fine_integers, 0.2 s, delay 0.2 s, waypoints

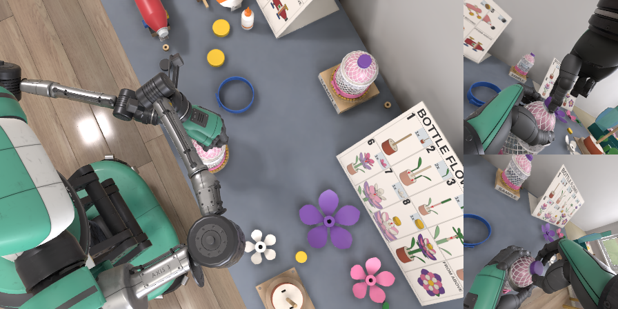R 452 -31 172, -18 -17 -97, 71 -70 -1, 24, tips 15 28 124, 24 67 125, 6 66 125, -10 43 56, -22 42 51. L 454 -31 129, 9 -98 -18, -99 -7 -10, 62, tips 16 -5 124, 21 -80 125, 4 -85 125, -13 -90 122, -28 -85 109. Base. Camera 360 -287 1370, 10 16 -98, 84 -54 0
45231,-3057,17183,27954,11680,-3639,2366,1529,2759,12431,2407,6690,12513,615,6560,12481,-1036,4305,5564,-2207,4216,5068,45418,-3126,12929,13593,-13754,12477,6248,1580,-482,12446,2131,-7980,12516,444,-8479,12503,-1281,-9045,12165,-2754,-8538,10886,0,0,0

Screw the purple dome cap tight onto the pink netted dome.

45063,-2949,17183,27959,11760,-3750,3015,1488,2412,12430,2419,6977,12541,608,6847,12522,-1058,4333,5553,-2166,4214,5059,45400,-3204,12843,13599,-13725,12450,4859,1610,-2656,12344,2081,-7375,12509,445,-7881,12421,-1255,-8727,12174,-2765,-8235,10979,-14,16,-2
